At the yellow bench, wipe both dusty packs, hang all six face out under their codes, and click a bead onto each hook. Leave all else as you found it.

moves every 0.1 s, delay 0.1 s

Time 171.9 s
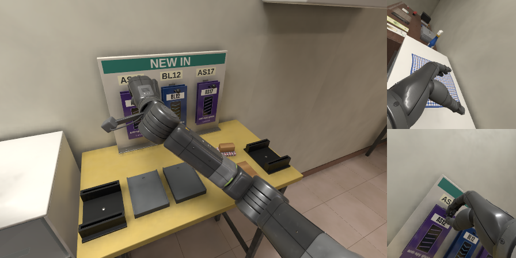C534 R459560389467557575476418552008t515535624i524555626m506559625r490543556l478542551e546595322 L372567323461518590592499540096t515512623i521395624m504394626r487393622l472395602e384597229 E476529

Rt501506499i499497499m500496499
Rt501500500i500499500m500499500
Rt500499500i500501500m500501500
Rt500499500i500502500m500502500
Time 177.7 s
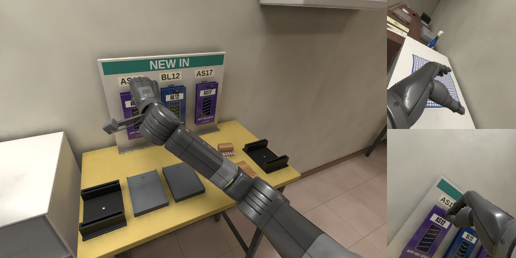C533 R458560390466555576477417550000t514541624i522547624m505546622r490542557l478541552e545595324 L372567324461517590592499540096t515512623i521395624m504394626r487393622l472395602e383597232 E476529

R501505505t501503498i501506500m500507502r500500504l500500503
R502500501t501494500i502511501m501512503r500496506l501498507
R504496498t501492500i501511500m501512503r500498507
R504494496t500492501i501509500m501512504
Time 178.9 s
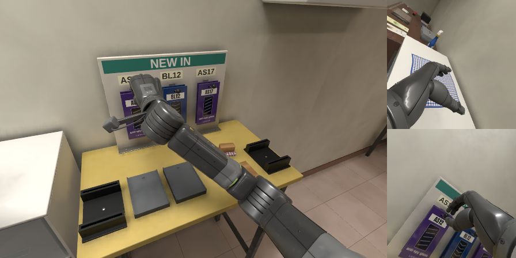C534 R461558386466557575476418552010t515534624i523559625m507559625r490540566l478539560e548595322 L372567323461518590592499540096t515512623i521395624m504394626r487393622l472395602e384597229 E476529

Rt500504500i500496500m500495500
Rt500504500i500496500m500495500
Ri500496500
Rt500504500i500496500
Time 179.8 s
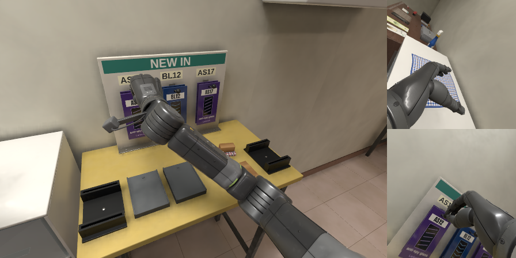C534 R461558386466557575476418552000t515542624i523551625m506549625r490540565l479539559e548595322 L372567323461518590592499540096t515512623i521395624m504394626r487393622l472395602e384597229 E476529

R500501502t500502499i500499499m500499499r500500497l501500497
R500502503m500499499r500500497
R500503503i500499500m499499499r500501498l500501498
R499504503t500503499
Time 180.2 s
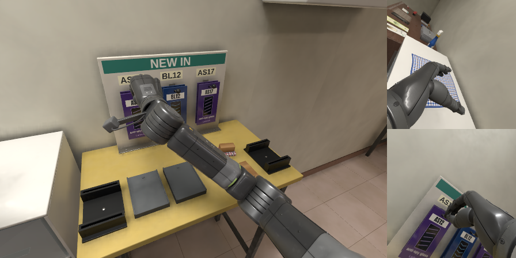C534 R461559387466557575476418552000t515542624i524551625m506550625r490540561l479539555e547595322 L372567323461518590592499540096t515512623i521395624m504394626r487393622l472395602e384597229 E476529

R499504504r499502500l500501500
R499506505t500506498i499497499m500496499r499501501l500500501
R498508507
R498511508r500500501
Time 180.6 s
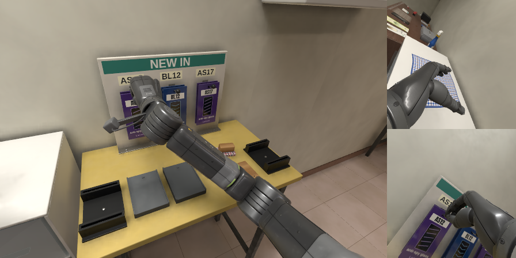C533 R460559389466556575477417551000t515542624i524551625m505549624r490541560l479540554e547595323 L372567323461518590592499540096t515512623i521395624m504394626r487393622l472395602e384597230 E476529

R497513509l500500501
R496515511r500500501
R495517513
hold
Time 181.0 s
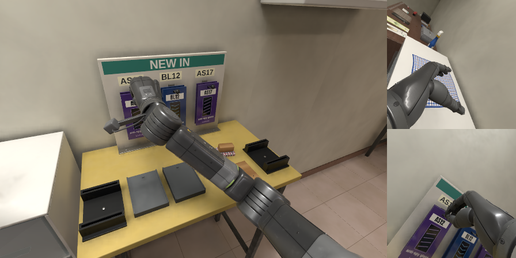C533 R459559390466555576477417550000t516542624i524551626m506547624r490541561l478540556e546596323 L372567324461517590592499540096t515512623i521395624m504394626r487393622l472395602e384597231 E476529

R496517513497501499500
hold
hold
R497510508e501497502
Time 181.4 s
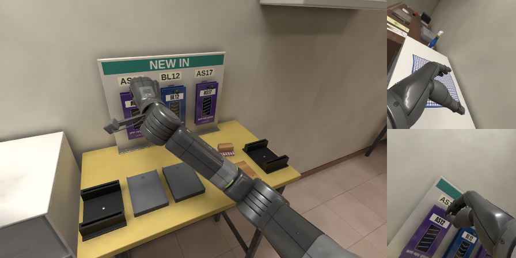C533 R459560390465555576478417550000t516542624i524552626m506547624r490541562l478540556e545596324 L372567324461517590592499540096t515512623i521395624m504394626r487393622l472395602e383597232 E476529

R498503504t500503499i499499499m501502501r500500501l501499501
R499498501t499497500i500504499m501508501r500500502l501499502
R500495497t499493501i500507500m501512502l501499503
R501494495t499492501i501508500m500513502r500500502l500500502
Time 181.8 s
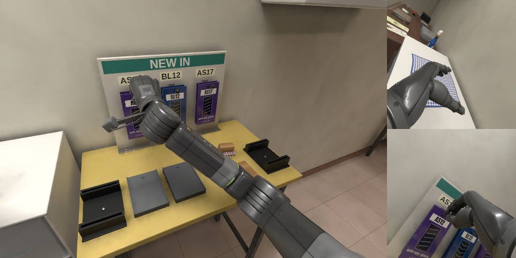C533 R460559389467557575477418552000t516541624i524552625m506548623r490541563l479539557e546594323 L372567324461518590592499540096t515512623i521395624m504394626r487393622l472395602e384597230 E476529

R502494494t499493501i500505501m500512503r500500502l500500502
R503495495t500497500m500504500
Rm500499500
Rt500501500m500498500r500499501
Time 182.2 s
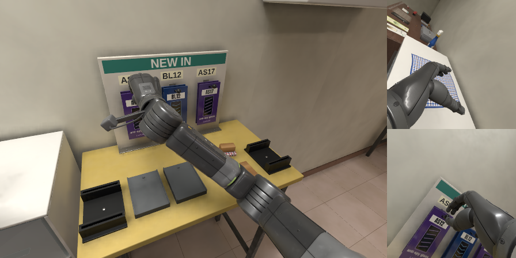C534 R460557386467557575477418552013t515533624i524560626m506562626r490541565l479539559e547594322 L372567323461518590592499540096t515512623i521395624m504394626r487393622l472395602e384597229 E476529

Rm500499500
Rt500503500i500496500m500497500
Rt500505500i500493500m500494500
Rt500505500
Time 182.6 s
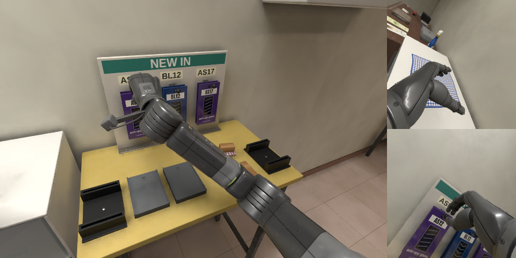C534 R461557386467557575477418552010t515535624i524559626m506559625r490540566l479539560e547594323 L372567323461518590592499540096t515512623i521395624m504394626r487393622l472395602e384597229 E476529

Rt500505500i500493499m500494500
Rt500505500m500496500
Rt500502499i499497499m500498499
Rt501509497i498495499m500495498r500500498l500500499
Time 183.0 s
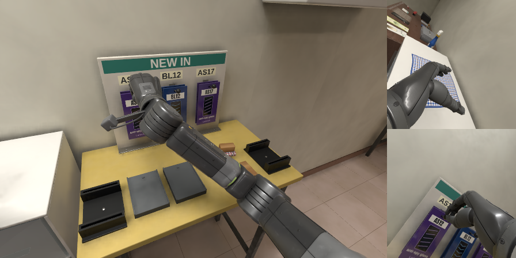C534 R461557386467557575477418552000t515540625i524551625m506552626r490540566l479539560e547594323 L372567323461518590592499540096t515512623i521395624m504394626r487393622l472395602e384597229 E476529

Rt502516494i497492497m499492496r500500497l501500497
R501499500t502517494i498491497m499492496r500500497
R500500501t501507497i499496498m500497498r500500497l501501497
R500501502t501502499i500498499m500499499r500500497l501500497
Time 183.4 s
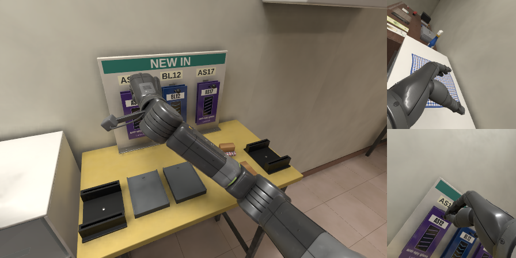C534 R461557386467557575477418552000t515543624i523550625m506550625r490540564l479539558e547594323 L372567323461518590592499540096t515512623i521395624m504394626r487393622l472395602e384597229 E476529

R500502502i499499500m500499500r500500497l500500498
R499502503t501505499m500498500r500501498l500501498
R499503504t501505499i500501500l500501499
R499505504t501509498i500498499m500498499r500501500l500501500
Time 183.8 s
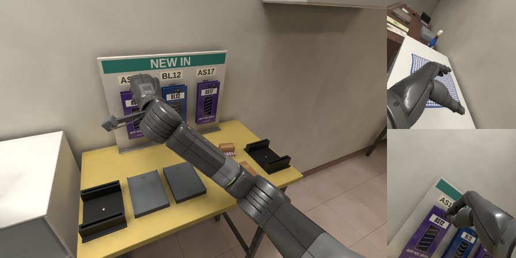C534 R460558388467557575477418552000t515541624i523549625m506549624r490540560l479540554e547594322 L372567323461518590592499540096t515512623i521395624m504394626r487393622l472395602e384597229 E476529

R498508506t502513495i499496498m500497498
R497510507t502517493i498495497m499495497r500501500
R497512509r500501499l500500499
R496513510t503522491i498492496m499493497r500501498l500500498
